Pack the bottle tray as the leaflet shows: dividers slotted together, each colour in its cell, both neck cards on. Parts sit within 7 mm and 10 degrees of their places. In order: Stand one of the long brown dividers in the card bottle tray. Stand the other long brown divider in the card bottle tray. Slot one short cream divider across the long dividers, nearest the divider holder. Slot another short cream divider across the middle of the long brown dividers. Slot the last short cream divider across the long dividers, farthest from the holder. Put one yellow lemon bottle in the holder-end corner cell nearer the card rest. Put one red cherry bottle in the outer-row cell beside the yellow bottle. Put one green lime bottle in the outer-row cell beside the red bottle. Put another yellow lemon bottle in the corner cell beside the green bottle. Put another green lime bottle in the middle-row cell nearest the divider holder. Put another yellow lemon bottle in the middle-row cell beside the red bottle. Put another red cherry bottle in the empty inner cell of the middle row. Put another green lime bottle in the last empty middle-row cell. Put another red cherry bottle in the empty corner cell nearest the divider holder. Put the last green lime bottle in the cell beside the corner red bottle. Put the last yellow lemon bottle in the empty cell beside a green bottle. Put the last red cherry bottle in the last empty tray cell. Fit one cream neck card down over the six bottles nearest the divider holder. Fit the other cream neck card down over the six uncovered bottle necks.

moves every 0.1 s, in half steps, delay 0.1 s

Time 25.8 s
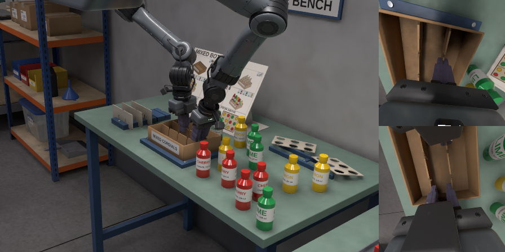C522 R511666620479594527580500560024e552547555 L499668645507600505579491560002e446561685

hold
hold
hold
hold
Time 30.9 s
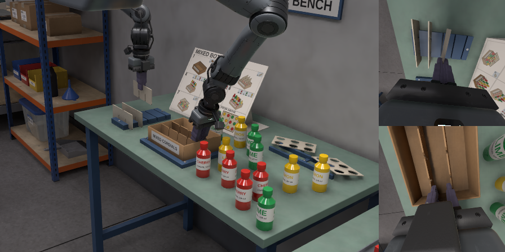C522 R511666620479594527580500560024e552547555 L456645701500600500584500554002e397532715

L525502464500536500500
L525504464500536500500
L527504465500534500500
L529504467500534500500
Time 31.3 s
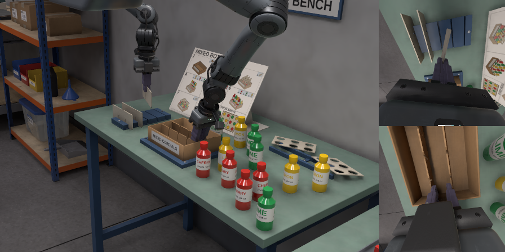C522 R511666620479594527580500560024e552547555 L462645692500600500597500526002e404533715

L525504466500536500500
L525504466500536500500e538504495
L525502464500536500500e540502496
L527502465500536500500e540504494
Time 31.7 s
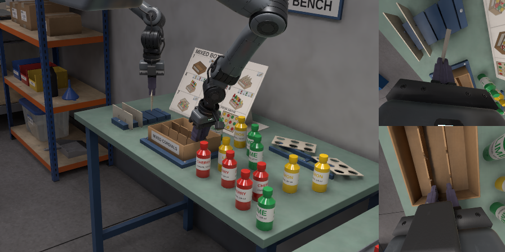C522 R511666620479594527580500560024e552547555 L468645685500600501600500498002e412535714

L525504464500536500500
L525504466500534500500
L527504467500534500500
L527502465500536500500
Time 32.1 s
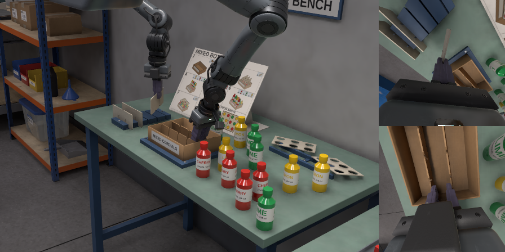C522 R511666620479594527580500560024e552547555 L474646677500600501596500471002e421536712

L527502465500536500500
L525504466500536500500
L525504466500536500500
L525504464500536500500
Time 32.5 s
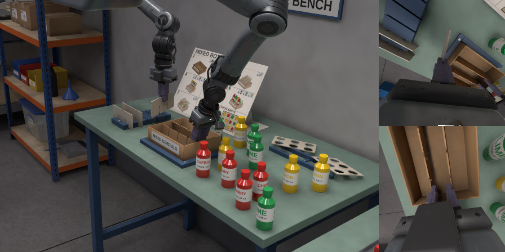C522 R511666620479594527580500560024e552547555 L480647669500600501584500446002e430538709

L527504465500534500500
L528504463500534500500
L531506457500530500500e550502475
L536508452500522500500
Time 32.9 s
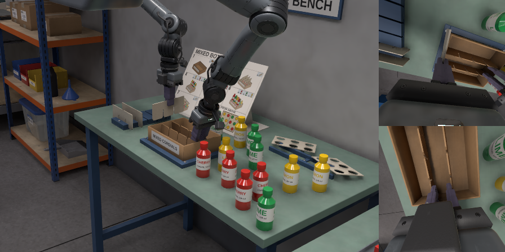C522 R511666620479594527580500560024e552547555 L486648661500600500566500425002e439539705

L536508454500512500500
L528510461
L516506479
L505502493
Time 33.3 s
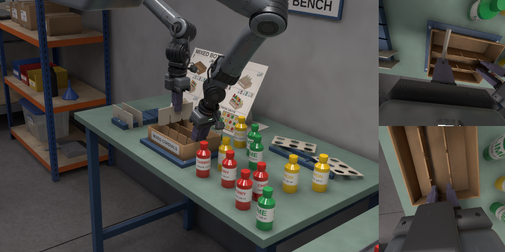C522 R511666619479594527580500560024e552547555 L493650652500600501560500420002e449541698

hold
L500500500
hold
hold
L500500500
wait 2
L498502498
L495504495
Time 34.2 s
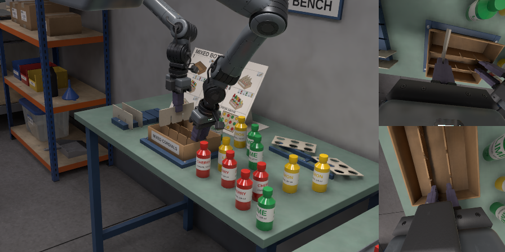C522 R511666620479594527580500560024e552547555 L493650651500600501560500420002e450542697

L493504495
L491504494
L491506494
L493506495498500500500
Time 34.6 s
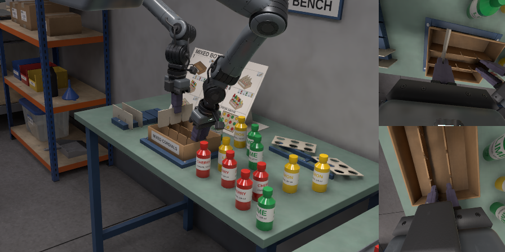C522 R511666620479594527580500560024e552547555 L492651650500600501560500420002e450543697

L493504495
L495506495
L499508496
L500510498
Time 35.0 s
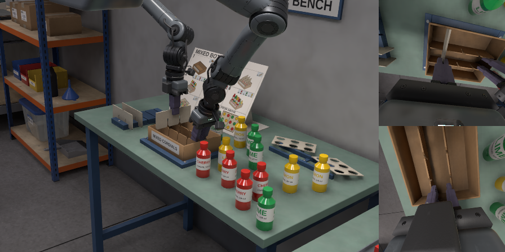C522 R511666620479594527580500560024e552547555 L490652649500600500560500420002e449544697

L500512500
L498512500
L500508500
hold
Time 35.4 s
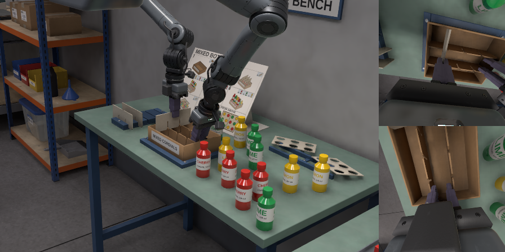C522 R511666620479594527580500560024e552547555 L490655649500600500560499420002e449545696

L500500500
hold
hold
L502506498
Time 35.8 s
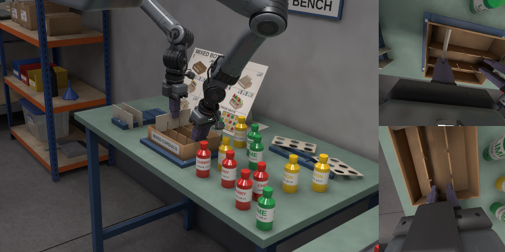C522 R511666620479594527580500560024e552547555 L490655649500600500560499420002e449545696

L503516496
L503522495
L505522493
L505520493
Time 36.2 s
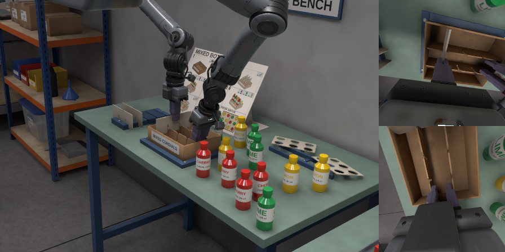C522 R511666620479594527580500560024e552547555 L491658648500600500560500420002e449547694

L503518495
L503518496
L502522500
L500526500
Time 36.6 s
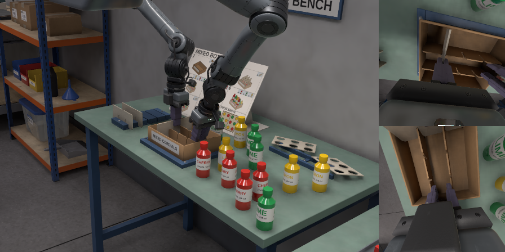C522 R511666620479594527580500560024e552547555 L492663647500600500560500420002e450550692

L500528500500500500512
L500522500
hold
hold
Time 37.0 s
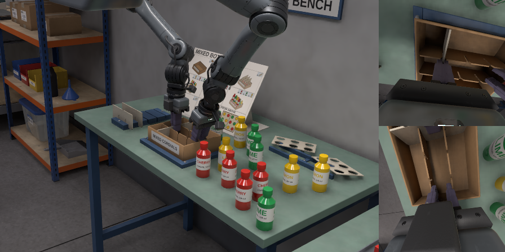C522 R511666620479594527580500560024e552547555 L492668647500600500560500420002e451552689

hold
hold
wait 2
R505480495 L500472500
R511456488 L498446502
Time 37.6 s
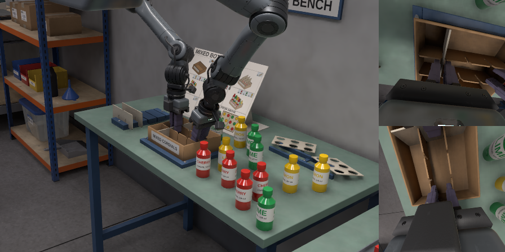C522 R511666620479594527580500560024e552547555 L492668647500600500560500420014e451553689

R518436483 L491442513500490500500e490466531
R517426475 L479454522500480500507
R522430470495500495500 L469474531500472502500
R526442462489500492523e522446482 L464492536500466502500
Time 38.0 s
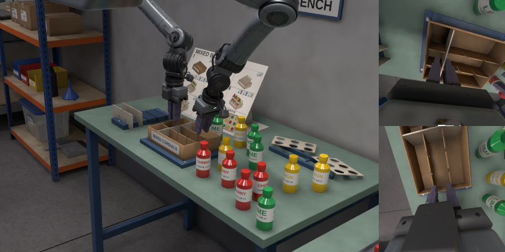C522 R514653616479594527580500560024e558538548 L489657649501600500566499425014e448546696

R531454457482500488500 L464500540500464500500
R536466452477500483500 L464500540500464500500
R536474454475500481500 L461500541500464500500
R533476456477500483500 L463500542500464500500
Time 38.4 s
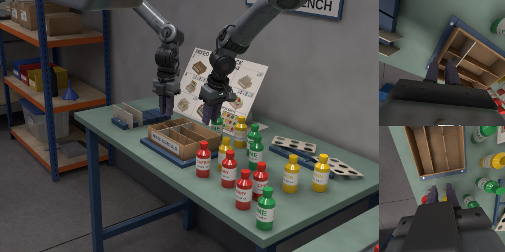C522 R521642606489598516580500560024e561527546 L481656658500600500584500446021e437546702

R527482467482500486500 L462500539500464500500
R519488477487500491500 L462502537500464500500
R509494487493500495500 L462502539500464500500
R503498495496500497500 L464500540500464500500
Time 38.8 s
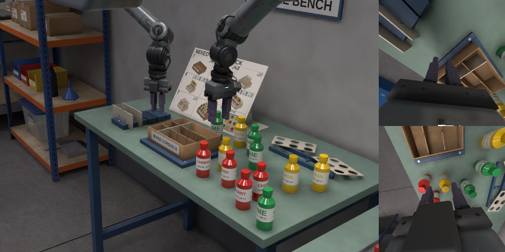C522 R527638599499600502580500560047e562523549 L473656667500600500596500471021e425545707

L464500540500464500500e454486515
R500500498 L464500540500464500500
L464500540500464500500
L462500539500464500500
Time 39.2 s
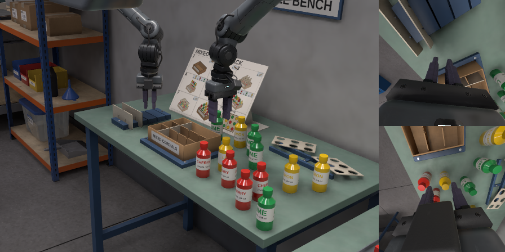C522 R528638598500600501580500560047e562522549 L465656676500600500600500499021e414542711

L464500540500464500500
L464500540500464500500
L462500539500464500500
L462500539500464500500
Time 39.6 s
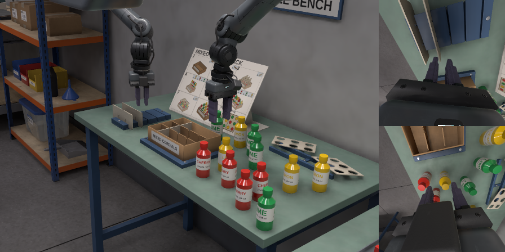C522 R528638598500600501580500560047e562522549 L457656683500600500597500524021e404540712

L464500540500464500500
L466500538500466500500
L474500529500474500500
L482500519500484500500
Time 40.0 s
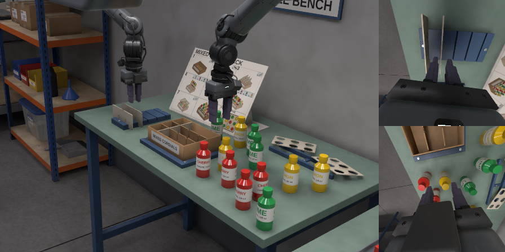C522 R528638598500600501580500560047e562522549 L449656692500600500587500550021e394537712

R502500500 L490500508500492500500
L497500504500496500500
L500500502
hold
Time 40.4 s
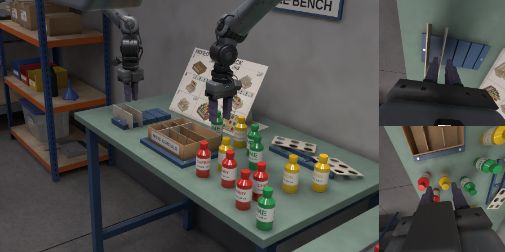C522 R528638598500600501580500560047e562522549 L445656696500600500580500559021e391536712

hold
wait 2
L500524500e515508499
L498550502
L500554500
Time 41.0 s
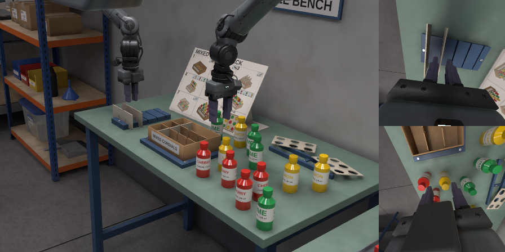C522 R528638598500600501580500560047e562522549 L445658696500600500580500560021e393537712

L498548500500500500479
L500530500
hold
L500502500
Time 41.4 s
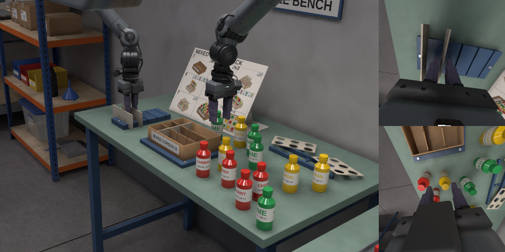C522 R528638598500600501580500560047e562522549 L445668696500600500580500560021e396543710

hold
L500500500
hold
hold
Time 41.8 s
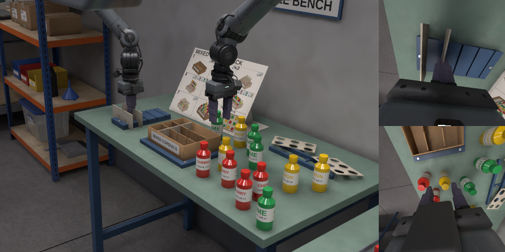C522 R528638598500600501580500560047e562522549 L445668696500600500580500560002e396543710

hold
L500472500
L500442500
L500418502
L502406498
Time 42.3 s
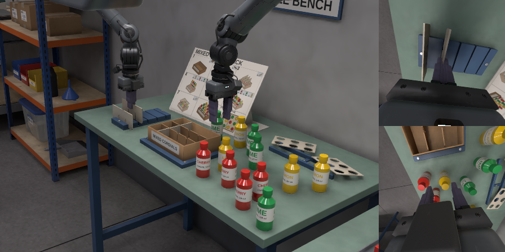C522 R528638598500600501580500560047e562522549 L445664696500600500580500560002e394539712

L513422488500510500500
L525448474500520502500e515482509
L538476461500528502500e539500508
Re500494508 L545496456500534500500e548512503
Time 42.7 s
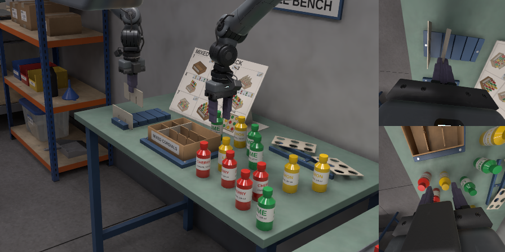C522 R528638598500600501580500560047e562522549 L448645694500600500584500554002e391532714

L546504452500536500500
L546504454500536500500
L548504454500536500500
L546504454500536500500
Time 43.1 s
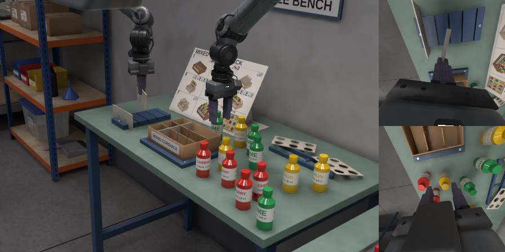C522 R528638598500600501580500560047e562521550 L458645683500600500596500529002e403536714

L546504452500536500500
L548506452500536500500
L548506452500536500500
L546504454500536500500e567508483
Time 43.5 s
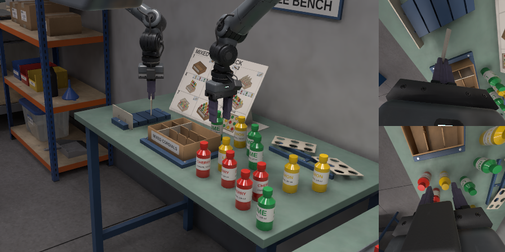C522 R528638598500600501580500560047e562522550 L469646673500600500600500501002e416540711

L544504454500536500500
L546504454500536500500
L546504452500536500500
L546504452500536500500
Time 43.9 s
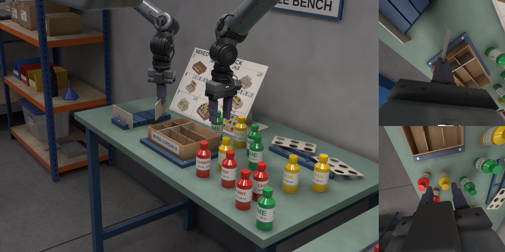C522 R528638598500600501580500560047e562521550 L479647663500600500596500473002e431542707

L546504454500536500500
L546504454500536500500
L548504454500536500500
L548504454500536500500
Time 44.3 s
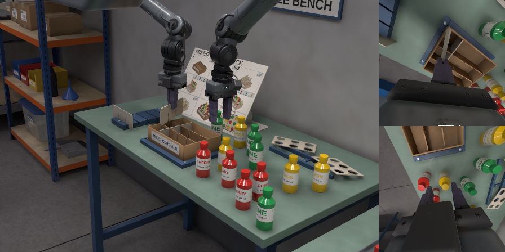C522 R528638598500600501580500560047e562521550 L489648652500600500585500447002e444544699

L546504454500536500500
L543502456500534500500
L533502466500526500500
L523502478500516500500
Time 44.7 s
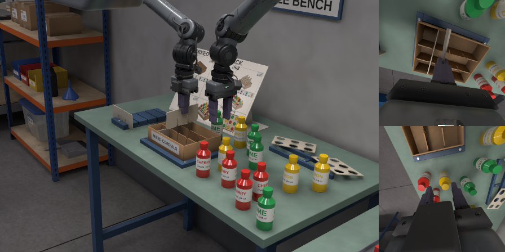C522 R528638598500600501580500560047e562521550 L500649642500600500567500426002e456545690

L511502488500508500500e514494491
L505500495500504500500
hold
L500500500
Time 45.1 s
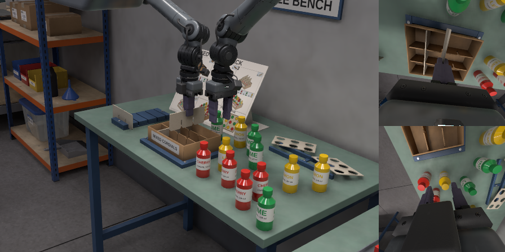C522 R528638598500600501580500560047e562522550 L503649638500600500560500420002e460544687

hold
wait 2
L491508492
L484514487
L484518487498502498500
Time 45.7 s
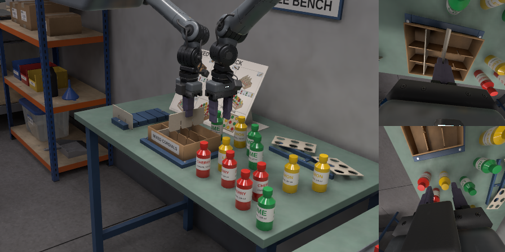C522 R528638598500600501580500560047e562522550 L502650637500600500560500420002e460545687

L489520492
L494522499500500500500
L500524500
L500530498
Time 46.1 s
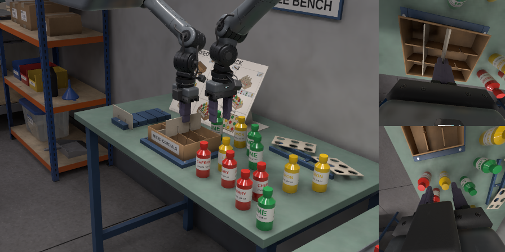C522 R528638598500600501580500560047e562522550 L500655636500600500560500420002e459548686

L500536500
L500536502
L500536500
L500536500
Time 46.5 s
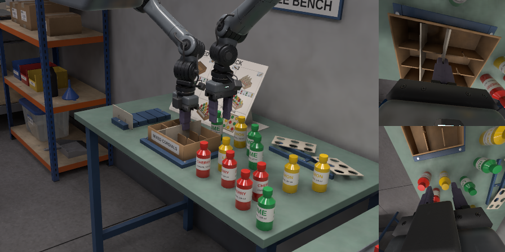C522 R528638598500600501580500560047e562522550 L500663636500600500560500420002e459551683

L500532500500500500512
L500518500
hold
L500500500
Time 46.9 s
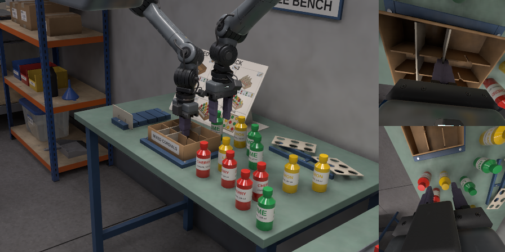C522 R528638598500600501580500560047e562522550 L500668636500600500560500420010e458555680

hold
hold
L500472500
L498446502500498500500
L489442514500490500500
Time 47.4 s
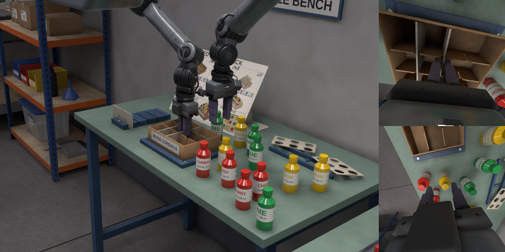C522 R528638598500600501580500560047e562522550 L499666636500600500560500420014e458554681

L473454523500480500507
L459474535500472500500
L451492541500466500500e453494544
L447500542500464500500e449496541
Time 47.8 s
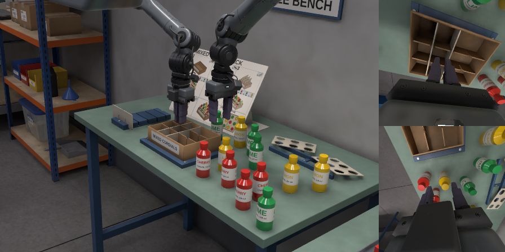C522 R528638598500600501580500560047e562522550 L494656641501600500571500429014e452549690

L449502543500464500500
L449502543500464500500
L449500543500464500500
L451500543500464500500
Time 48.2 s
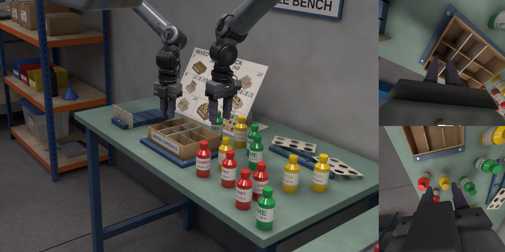C522 R528638598500600501580500560047e562522550 L483656650501600500588500452021e440549699

L451500543500464500500
L449500543500464500500
L449500543500464500500
L449502543500464500500
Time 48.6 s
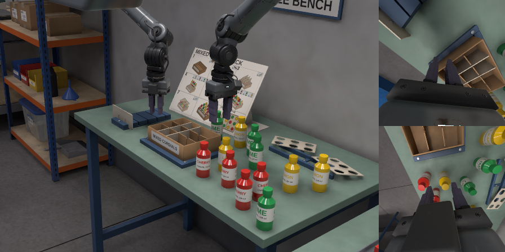C522 R528638598500600501580500560047e562522550 L471656660501600500598499478021e426548706

L449500543500464500500e441482519
L449500543500464500500
R500500500 L451500543500464500500
L449500543500464500500
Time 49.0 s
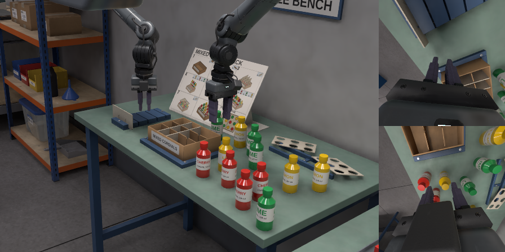C522 R528638598500600501580500560047e562521550 L460656670501600501600499506021e412544710

L449500543498464500500
L449500543500464500500
L449500543500464500500
L451500541500466500500
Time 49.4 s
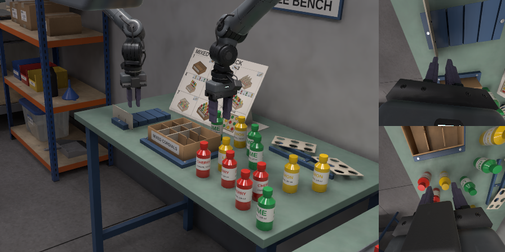C522 R528638598500600501580500560047e562521550 L448656679500600500594500534021e397540712

L453500540500468500500
L463500531500474500500
L473500521500482500500
L486500511500490500500
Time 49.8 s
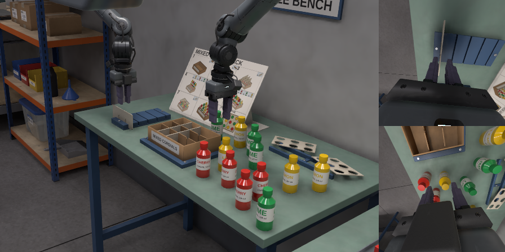C522 R528638598500600501580500560047e562521550 L438656688500600500583500556021e387536712

L495500505500496500500
L500500502500498500500
hold
hold
